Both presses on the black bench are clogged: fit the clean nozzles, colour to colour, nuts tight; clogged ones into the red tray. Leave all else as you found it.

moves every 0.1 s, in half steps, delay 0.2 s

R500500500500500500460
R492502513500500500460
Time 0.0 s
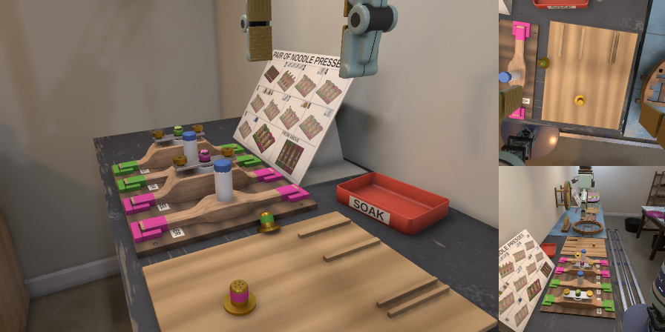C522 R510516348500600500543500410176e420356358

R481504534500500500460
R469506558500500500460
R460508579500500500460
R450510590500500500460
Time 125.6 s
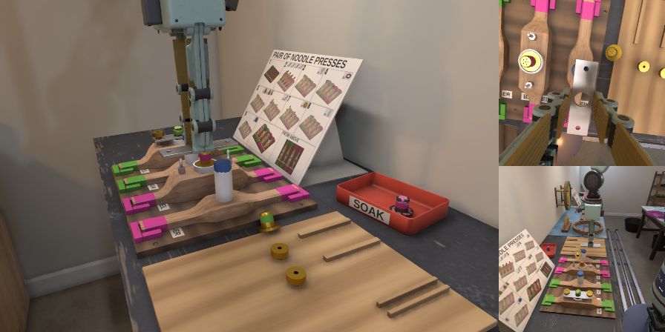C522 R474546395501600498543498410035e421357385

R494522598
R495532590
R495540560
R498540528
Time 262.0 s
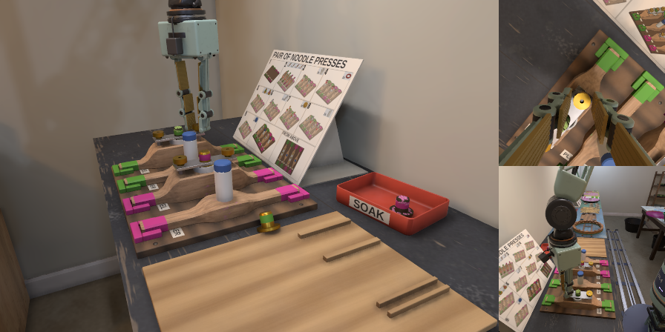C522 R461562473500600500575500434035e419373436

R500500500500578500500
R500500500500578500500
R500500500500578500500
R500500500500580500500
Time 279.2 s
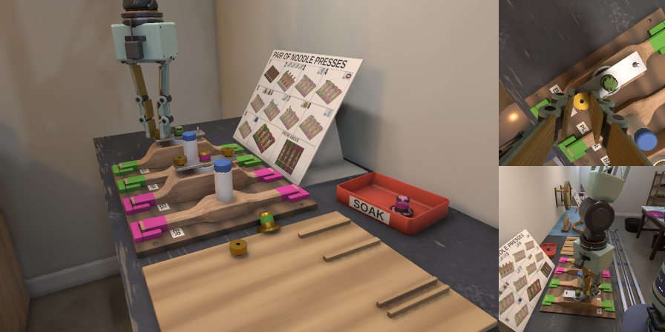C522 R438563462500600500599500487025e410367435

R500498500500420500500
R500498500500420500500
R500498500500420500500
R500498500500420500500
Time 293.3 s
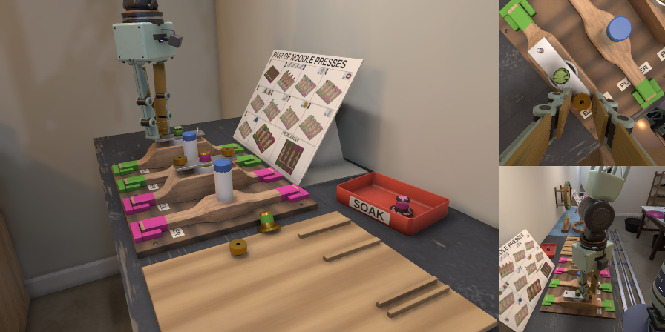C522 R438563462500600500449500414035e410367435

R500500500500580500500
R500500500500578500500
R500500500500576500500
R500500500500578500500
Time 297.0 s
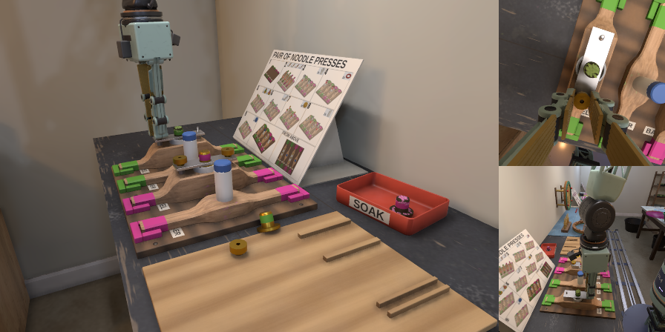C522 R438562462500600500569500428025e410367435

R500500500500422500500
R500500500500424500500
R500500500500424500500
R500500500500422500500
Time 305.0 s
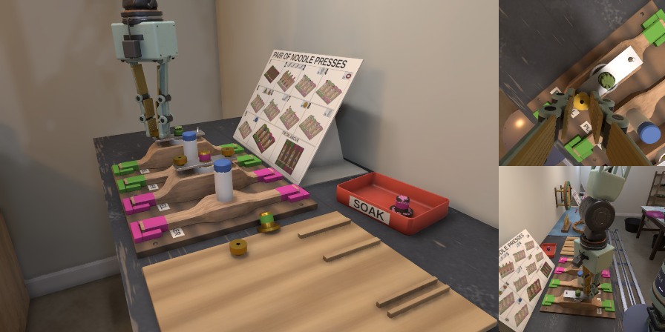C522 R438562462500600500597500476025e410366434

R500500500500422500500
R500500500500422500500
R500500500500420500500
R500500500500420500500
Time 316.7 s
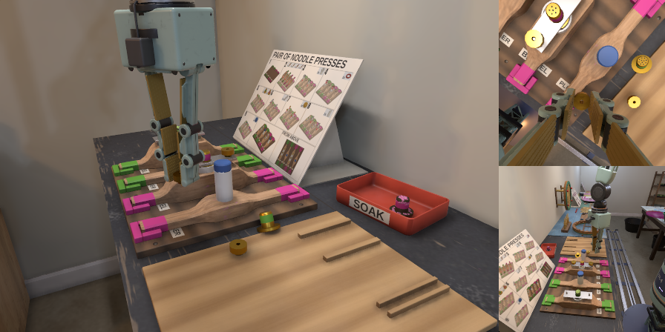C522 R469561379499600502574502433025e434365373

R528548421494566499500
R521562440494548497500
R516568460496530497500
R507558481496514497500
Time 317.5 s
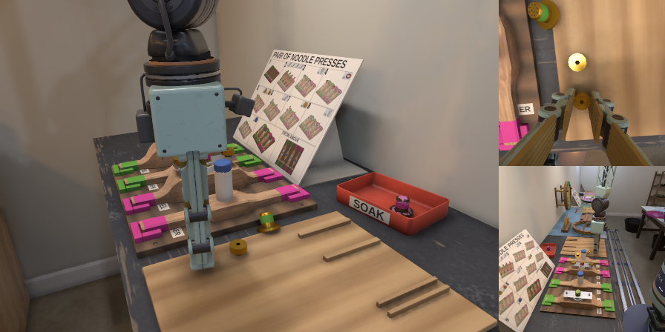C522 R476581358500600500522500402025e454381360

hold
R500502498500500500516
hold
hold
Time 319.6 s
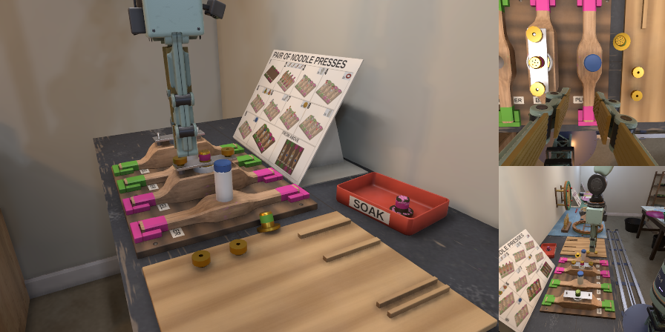C522 R466548400501600498530498405041e418356390

R474494607506494501500
R474498607506494501500
R472502607504494503500
R472504607504494503500
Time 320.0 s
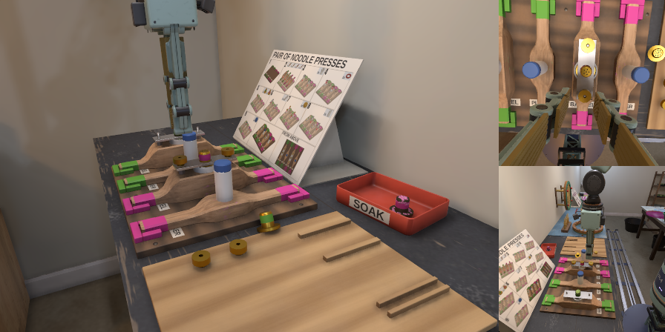C522 R461546423501600498535498406041e412356404

R474508607506494503500
R474512607506494503500
R474516607506494503500
R473522599506494503500
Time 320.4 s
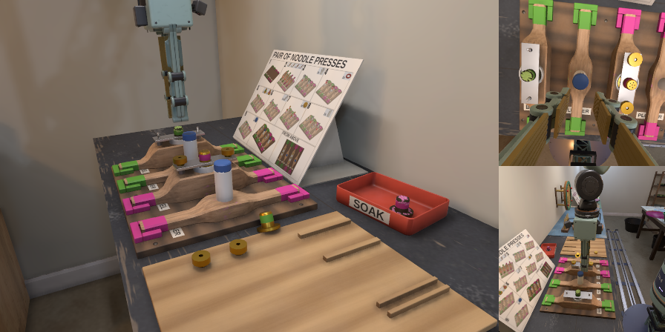C522 R455547446501600498539497408041e409359418

R480528578
R486530553506498501500
R492520527
hold
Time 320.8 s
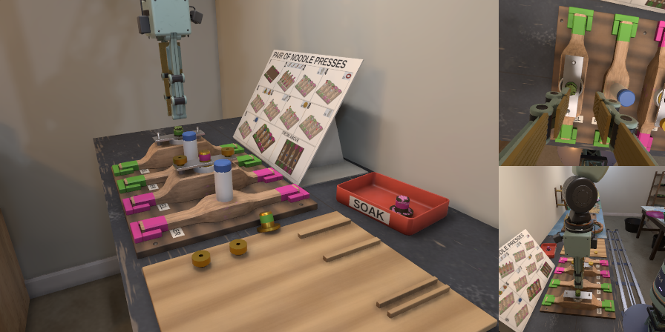C522 R450552465500600498542498409041e409364430

hold
hold
R502514502
R502528502
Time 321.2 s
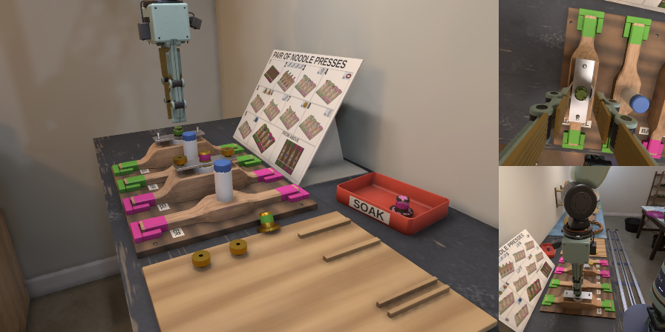C522 R449554467500600499542499409041e409364431

R502540502
R500540500
R500532500
R500522500
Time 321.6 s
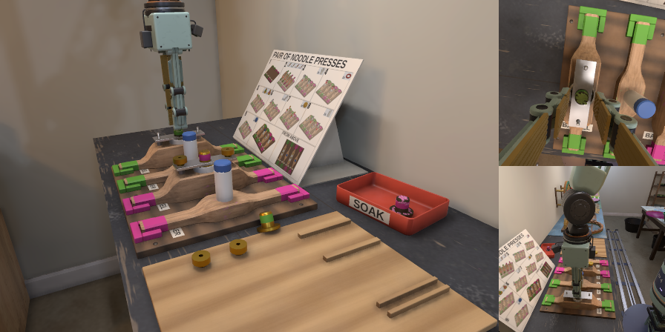C522 R450560467500600500543500409041e414369435

hold
hold
R500500500
R500500500500500500484
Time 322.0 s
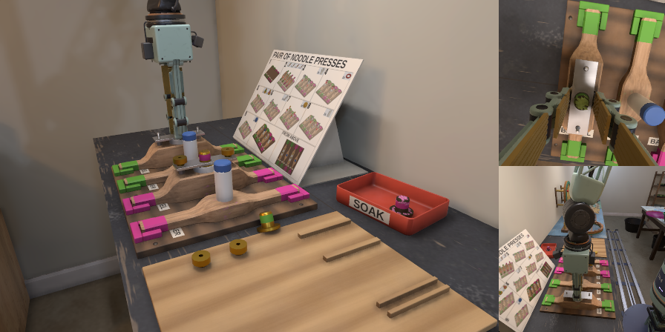C522 R450564467500600500542500409041e416371436

hold
hold
hold
hold
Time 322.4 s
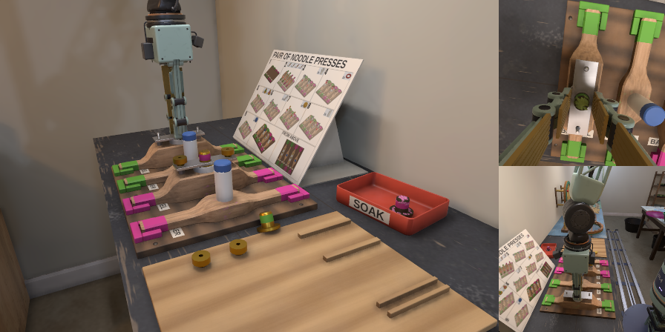C522 R450564467500600500542500409036e416371436

hold
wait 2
R500488500
R500474500
R500456500
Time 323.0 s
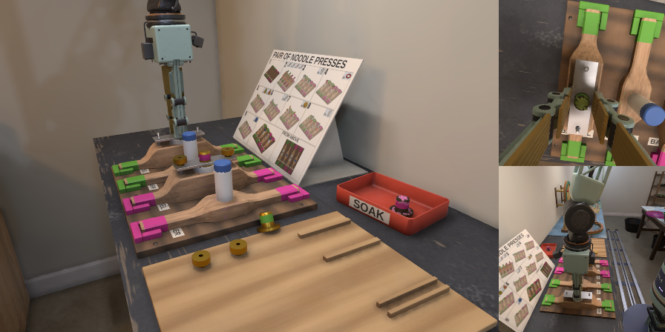C522 R450564467500600500542500409035e415370436

R503444494
R515438464
R530442432
R538458411
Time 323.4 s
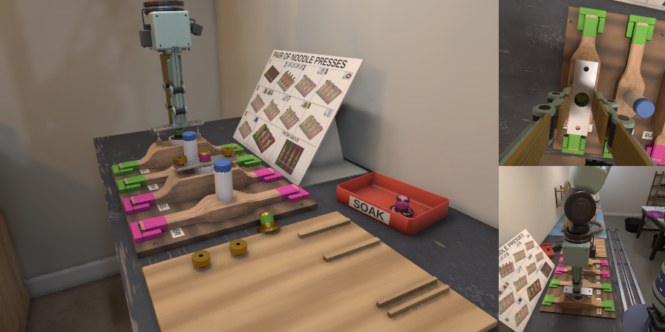C522 R450554466501600500543500410035e409363428

R541470403
R543480401
R543486399
R543492399
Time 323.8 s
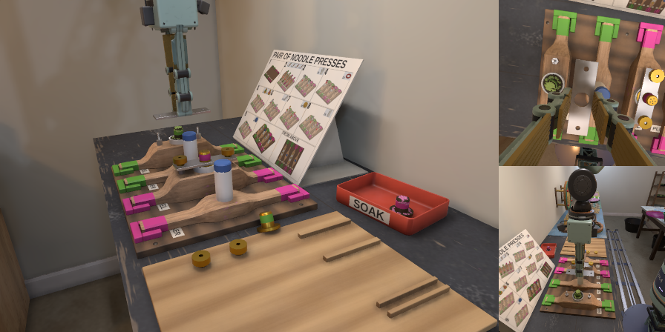C522 R459545446499600502543502410035e411357411

R543496397
R544498397
R541502399
R541506399
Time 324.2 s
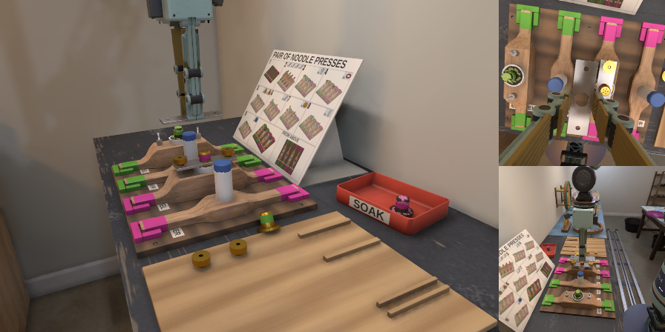C522 R468543424499600502543502410035e415356397

R544508397
R544512397
R543516399
R543520401
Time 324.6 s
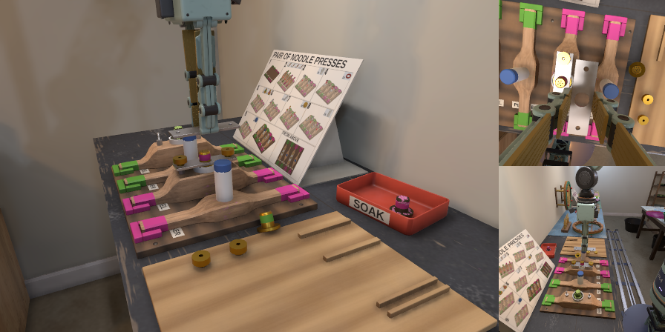C522 R477544402499600502543502410035e422358385

R541524401
R541530401
R543536403
R540546407
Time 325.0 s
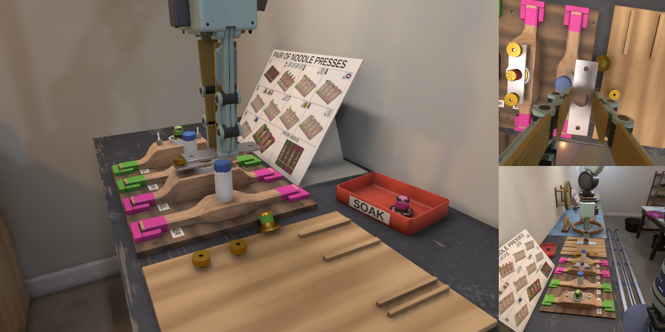C522 R487549380499600502542502410035e431362372

R537554411
R534566420
R528578433
R519588454
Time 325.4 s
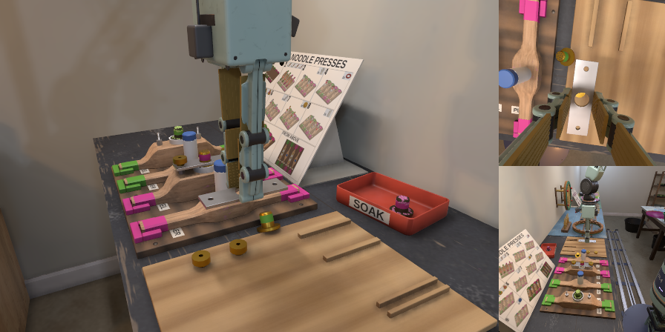C522 R495559360499600502542502409035e443372360

R510588475
R505568491
R502544498
R500520502
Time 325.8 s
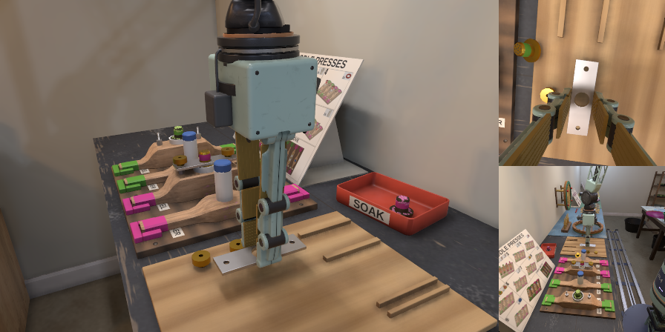C522 R499578351499600501542501409035e457384355

hold
hold
hold
hold
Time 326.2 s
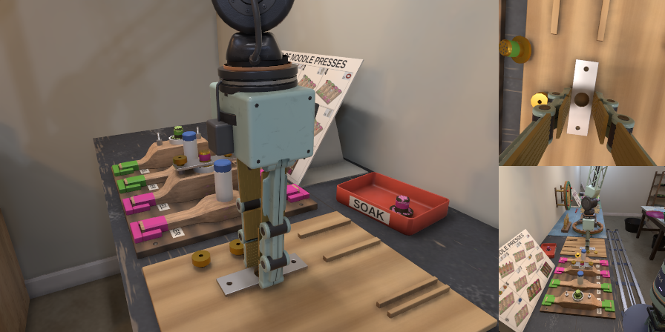C522 R499581351500600500542500409035e458386355

hold
R500502500500500500510
R500502500500500500505
hold
hold
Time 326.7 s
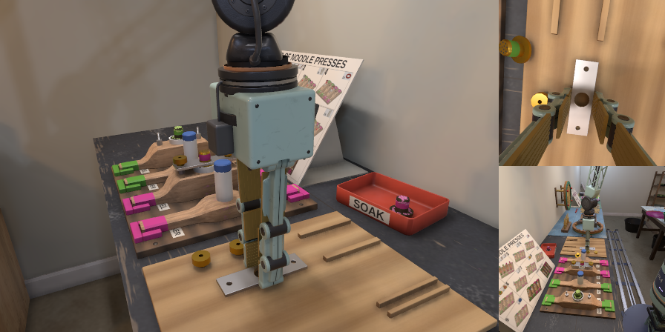C522 R499582351500600500543500409038e459386355

hold
hold
R500474502
R497448506
R489424521
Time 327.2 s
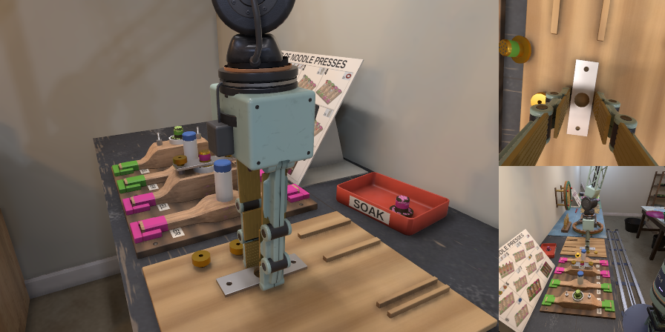C522 R499581351500600500543500410041e457385356

R484418538
R473420559
R467432574
R465448586
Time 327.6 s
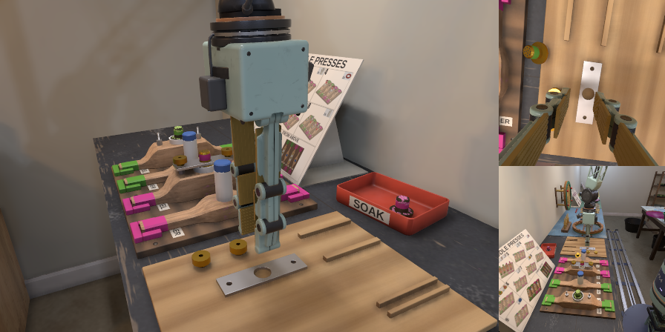C522 R496564358501600500542499409041e443372362

R460456591
R460464595
R457470597
R457478599
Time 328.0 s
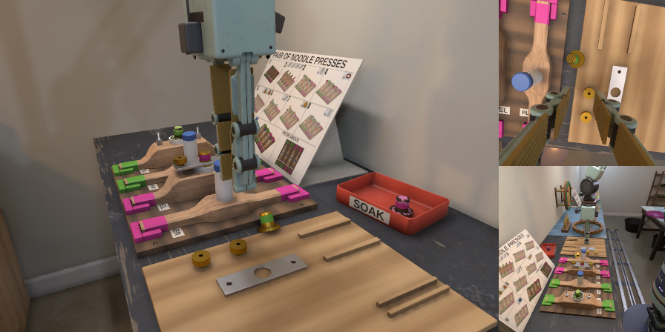C522 R488553376501600499542498409041e432363375

R457482599
R457486599
R457488601
R457492601
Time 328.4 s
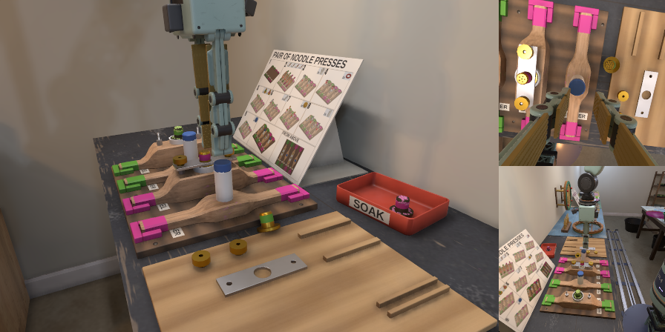C522 R479548398501600498542498409041e423359388

R457494601
R457498601
R455500600
R455504602
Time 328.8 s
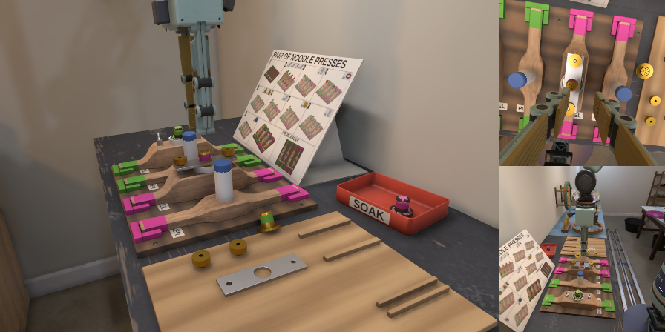C522 R470546420501600498542498409041e416358401

R455506602
R457510601
R457512599
R457516599
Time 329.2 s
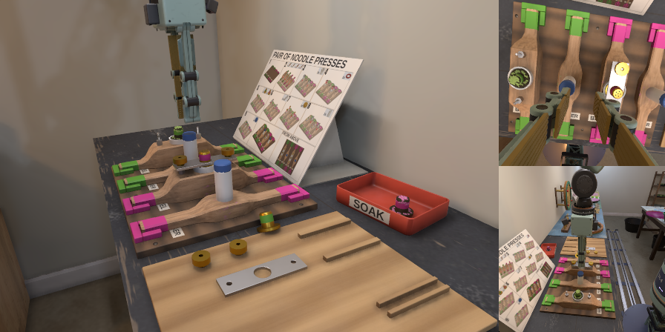C522 R460546442501600498542497409041e411359415

R460522595
R469528576
R478530551
R488520525
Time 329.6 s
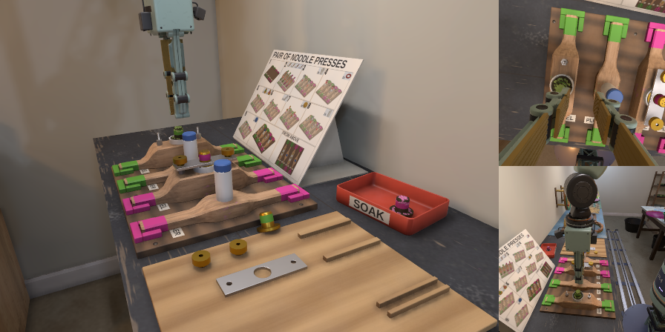C522 R452550462501600498542498409041e408363428

hold
hold
hold
R500524502
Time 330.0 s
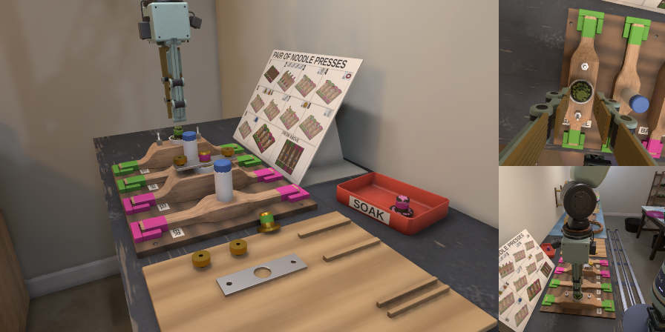C522 R450553467500600499543499410041e409364431

R500546502
R502550502
R500536500
R500518500
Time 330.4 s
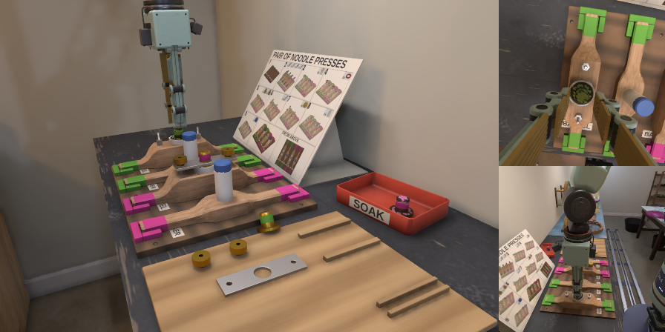C522 R450560467500600500543500410041e414369435

hold
hold
R500500500500500500473
hold
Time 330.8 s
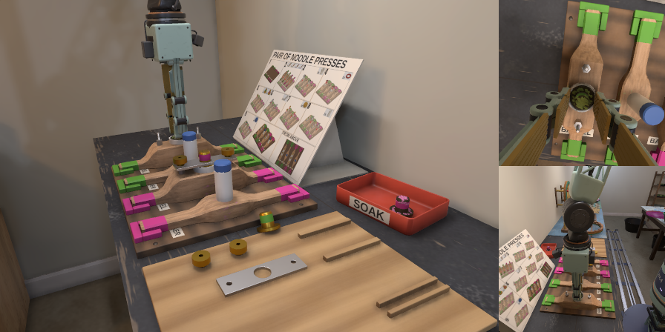C522 R450563467500600500543500410041e415370436

hold
hold
hold
hold
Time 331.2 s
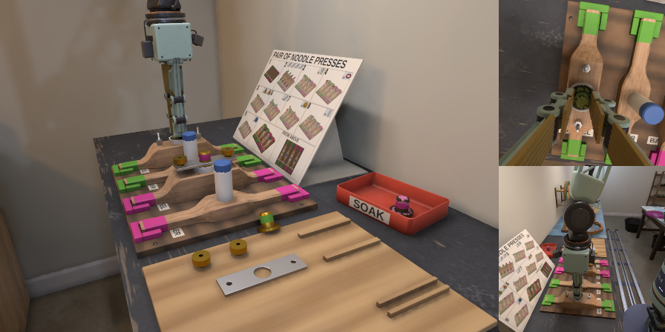C522 R450563467500600500543500410022e415370436

hold
hold
R500476500
R503450496
R512428473
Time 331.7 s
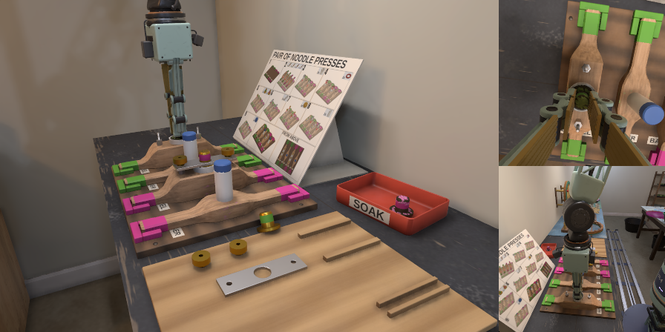C522 R450562467500600500543500410022e414369435

R526428449500498500500
R537440427
R545458416498498500500
R554474409
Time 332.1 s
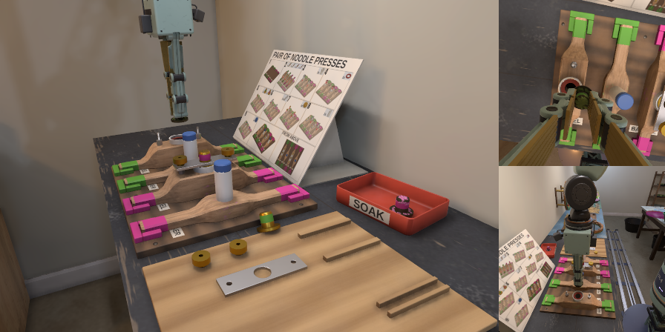C522 R454547458500600501544501410022e409360421

R556484405496496499500
R560492408496496499500
R562496410496498499500
R567500413494496497500
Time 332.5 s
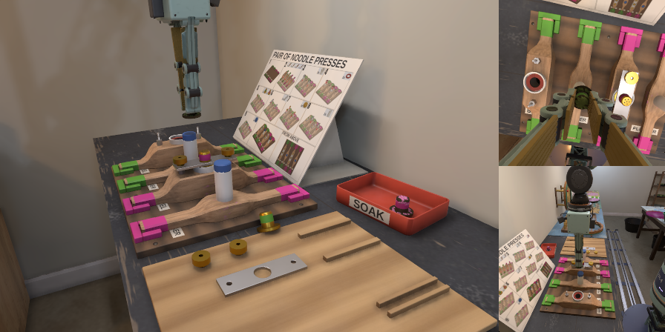C522 R467542438499600502546502411022e413357407

R571504414494496497500
R575508418
R582512423496498497500
R585518432496496497500
